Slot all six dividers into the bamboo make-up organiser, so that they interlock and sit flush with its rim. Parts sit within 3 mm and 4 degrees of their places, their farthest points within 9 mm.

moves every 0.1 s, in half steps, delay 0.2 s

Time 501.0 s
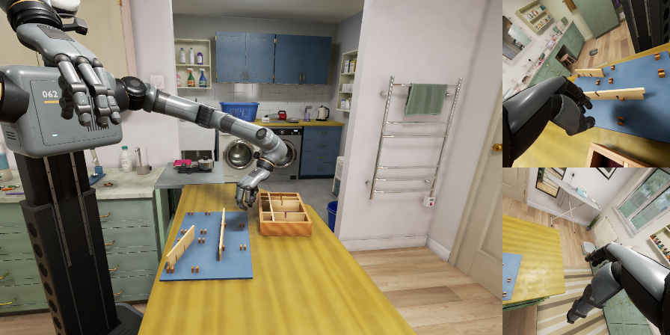C517 R431511356500600500587501451096t517487622i529606623m506607625r482607621e340501328 L495595448496600496580505560015t517469623i525438625m506438624r487460567e454527517

L442514450498560507500e503514430
L462522468500538504500
L482526486501518502500
L493516498500506500500
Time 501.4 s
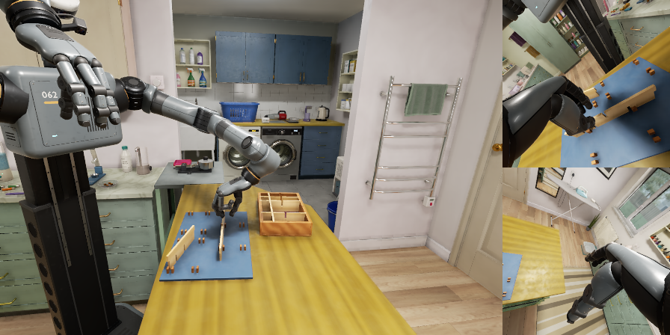C517 R431511355500600501587501451096t517487622i529606623m506607625r482607621e340502328 L480596436490600498599510510015t517469623i525438625m506438624r487460567e456530501

hold
hold
hold
hold
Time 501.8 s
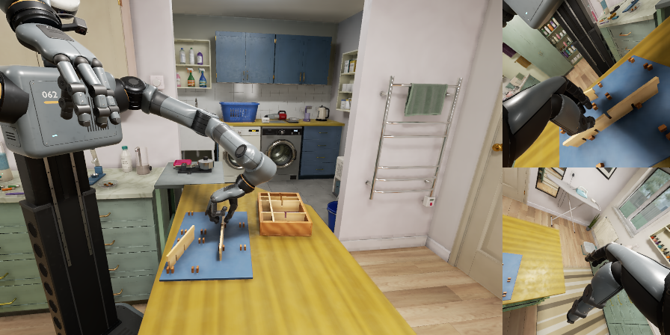C517 R431511356500600501587501451096t517487622i529606623m506607625r482607621e340502328 L477600434490599500599510502015t517469623i525438625m506438624r487460567e456531498

L502510499
L503522501
L501534502500502500500
L498540501499502498500
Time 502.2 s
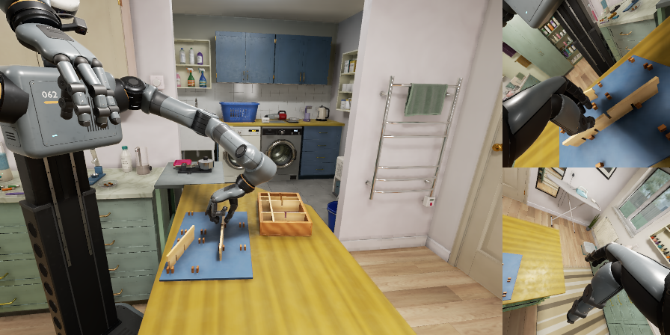C517 R431511355500600501587501451096t517487622i529606623m506607625r482607621e340502328 L477601434490599499599510502015t517469623i525438625m506438624r487460567e456532498

L498536501
L500526500
L500514500
hold
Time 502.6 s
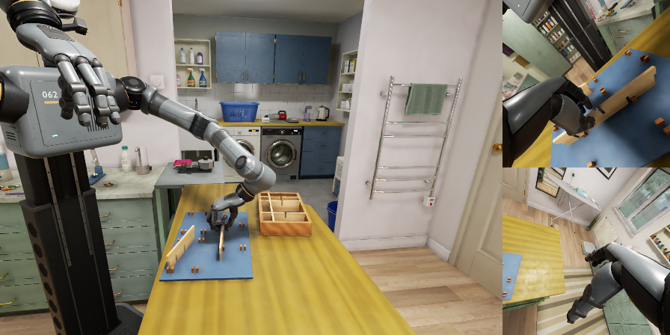C517 R431511355500600501587501451096t517487622i529606623m506607625r482607621e340502328 L478609434490600499600510501015t517469623i525438625m506438624r487460567e454535494

hold
hold
Lt500496500i499506499m500504500
hold
Li499506500m500505500
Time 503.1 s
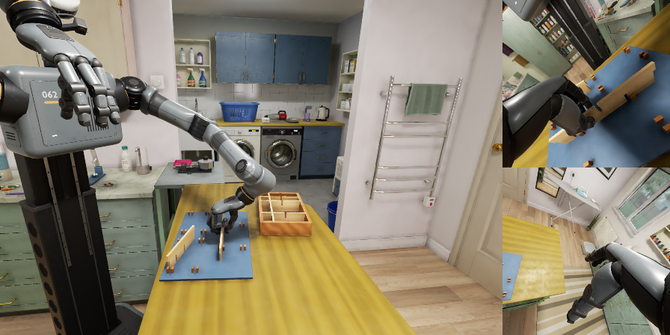C517 R431511355500600501587501451096t517487622i529606623m506607625r482607621e340502328 L478610434490600499600510501015t517469623i525438625m506438624r487460567e454536494

Lt500497500i500504500m500505500
Lt500497500i500504500m500505500
Lt500499500i500501500m500505500
Lt500495499i500503499m500502499
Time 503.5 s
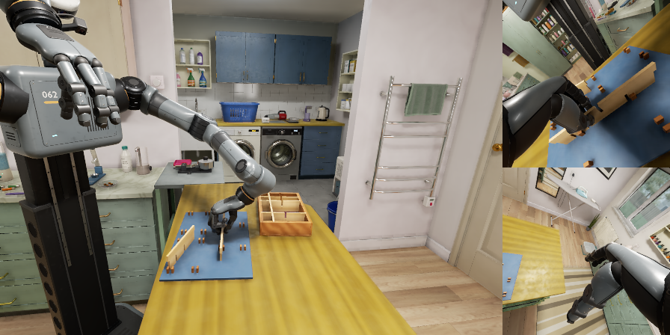C517 R431511355500600501587501451096t517487622i529606623m506607625r482607621e340502328 L478610434490600499600510501005t517465623i524444625m506443624r487460567e454536494

Lt502483494i499509496m500506496r500500498
Lt504472488i499514494m500511493r500500497
Lt504470485i499515493m500513492
Lt504470486i499516493m500514493r500500497
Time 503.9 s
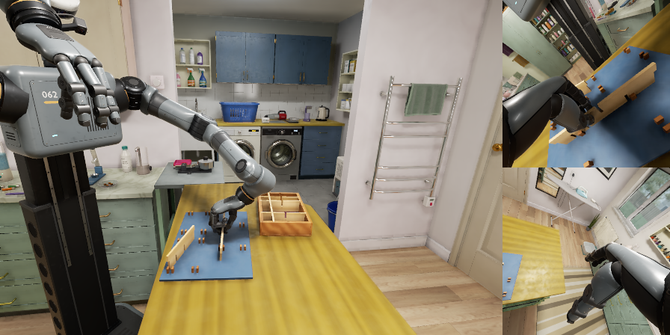C517 R431511355500600501587501451096t517487622i529606623m506607625r482607621e340502328 L478610434490600499600510501001t517463623i524446624m506446624r487460566e454536494

Lr500500497
Lr500500497
Lm500514492r500500497
L500492500
